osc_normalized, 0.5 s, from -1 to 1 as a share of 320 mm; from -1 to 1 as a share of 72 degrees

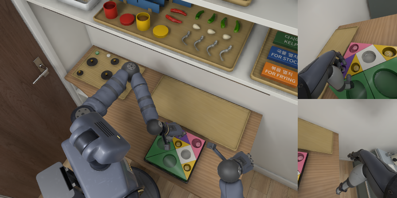R 492 -260 1077, 0 0 -100, 100 0 0, 96, tips 15 -12 123, 21 106 124, 4 106 125, -13 107 122, -28 104 102. L 411 10 898, -2 -6 -100, -98 20 0, 19, tips 17 -23 107, 17 -71 108, 6 -43 74, -10 -40 66, -21 -39 59. Base. Camera 91 -295 2043, 26 44 -86, 84 -55 -3

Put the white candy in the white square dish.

[0.000, 0.000, 0.000, 0.000, 0.000, 0.000, -1.00, 0.000, 0.000, 0.000, 0.000, 0.000, 0.000, 0.000, 0.000, 0.000, 0.000, 0.000, 0.000, 0.000, 0.000, 0.000, 0.056, 0.451, 0.018, -0.047, -0.005, 0.272, 0.60, 0.000, 0.000, 0.000, 0.000, 0.000, 0.000, 0.000, 0.000, 0.000, 0.000, 0.000, 0.000, 0.000, 0.000, 0.000, 0.000, 0.000, 0.000]
